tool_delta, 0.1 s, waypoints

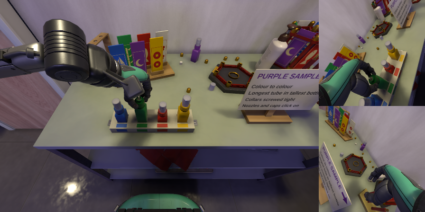R 526 172 370, -1 100 -1, -49 0 87, 38, tips 15 20 124, 23 73 125, 6 73 125, -10 40 66, -21 39 60. L -59 291 247, -1 100 0, -56 -1 -83, 21, tips 16 -28 124, 24 -64 126, 7 -65 125, -10 -40 64, -21 -39 57. Base. Head 0 40. Camera 1222, 0 79 62, 100 0 0

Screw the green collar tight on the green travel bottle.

R500499500500499500501t500501500i500500500m500500500r500500500l500500499 L499500499500500530486t501480494i498511497m499510497r500500498l501499498 B500500500 E498498
